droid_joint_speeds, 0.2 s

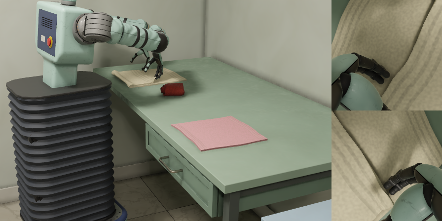R joints 80 12 -65 64 103 -108 95, 479 63 851, -59 -5 -81, 81 7 -59, 62, tips 12 2 105, 18 76 106, 3 76 105. L joints 70 57 -67 82 110 -95 44, 515 267 851, -54 24 -81, -74 33 59, 62, tips 12 -2 104, 18 -77 105, 3 -77 105. Torso joints 234. Base. Camera -652 -1872 1445, 50 80 -33, 85 -53 0

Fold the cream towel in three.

[0.03, 0.18, 0.00, 0.25, -0.63, 0.33, -0.05, 0.23, 0.000, 0.000, 0.000, 0.000, 0.000, 0.000, 0.000, 0.000, 0.000, -0.08, 0.02, 0.27, -0.04, -0.41, 0.51, -0.29, 0.22, 0.000, 0.000, 0.000, 0.000, 0.000, 0.000, 0.000, 0.000, 0.000, 0.000, 0.000, 0.000, 0.00]
